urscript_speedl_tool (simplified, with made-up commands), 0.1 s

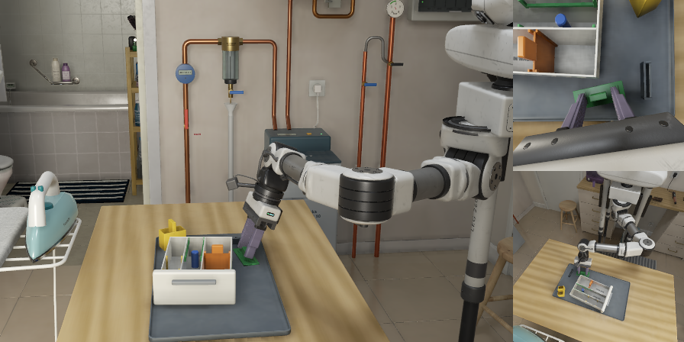R -18 579 1341, -34 93 -10, -29 0 96, 45. Camera 604, 0 28 96, 100 -1 0

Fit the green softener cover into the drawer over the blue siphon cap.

speedl(in_tool([0.000, 0.000, 0.000, 0.03, 0.00, -0.08]), a=5)
rq_move(198)
